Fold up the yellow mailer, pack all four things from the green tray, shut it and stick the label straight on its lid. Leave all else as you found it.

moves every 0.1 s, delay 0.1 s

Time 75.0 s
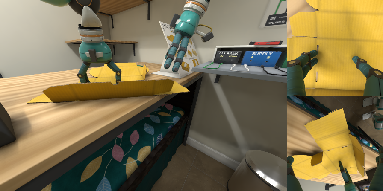C525 R525515342465593512485507401126t500398626i512603629m488601629e607479297 L466535341494597525599502517089t500554646i512448647m488447647e408461286 E493525

R507509499509503490500 Lm500498500
R502520500506503493500
R496529501503501496500
R493531503 Lt500506499
R494518512
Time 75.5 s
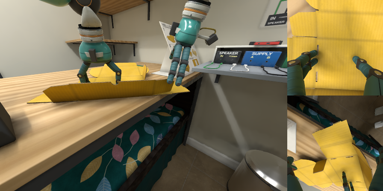C525 R528522342480594527483524404126t500398626i512603629m488601629e607479297 L466535341494597525599502517089t500554646i512448647m488447647e408461286 E493525

R496502522
R496495527 Lm500498500
R494496527
R489498527
R484499525m500501499 Lt500505500
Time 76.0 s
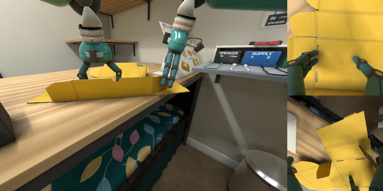C525 R525525352480594527483524404126t500398626i512603629m488602629e600481301 L466535341493597525599503517090t500554645i512448647m488447647e408461286 E493525

R477498519
R471498511
R469500501 Lm500498500
R470501492
R475504485m500502499
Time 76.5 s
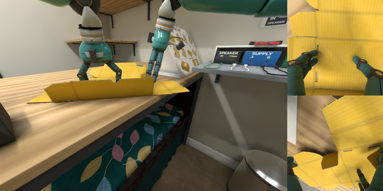C525 R512524360480594527483523404126t500398626i512603629m488601629e586481307 L466535340493597525599503517090t500554645i512448647m488447646e408461286 E493525

R481507481
R488509481500501500500m500502499 Lt500505501
R492506484
R496486500m500499500
R501467515499499501500
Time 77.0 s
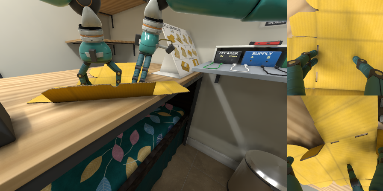C525 R502527350481594527482524405126t500398626i512601630m488604628e582483307 L466535340494597525599502517089t500554646i512448647m488447646e408461286 E493525

R509469516495498504500i500501499
R517484509490496508500
R521496502487494510500
R522504498487493511500 Lm500497500
R523508496487494511500m500501499
